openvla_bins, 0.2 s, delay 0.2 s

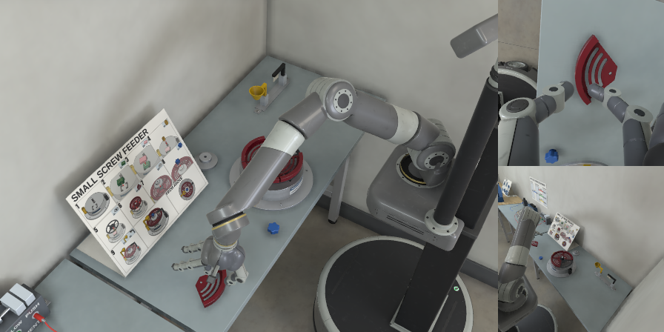R -76 302 1540, -9 64 76, -92 -34 18, 19, tips 0 -22 176, 30 122 159, 0 20 178, -30 123 159. Base. Camera 1415, 0 -68 -74

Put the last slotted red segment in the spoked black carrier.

127 138 140 128 128 128 31 128 128 128 128 128 128 128 128 128 128 128 128 128 128 128
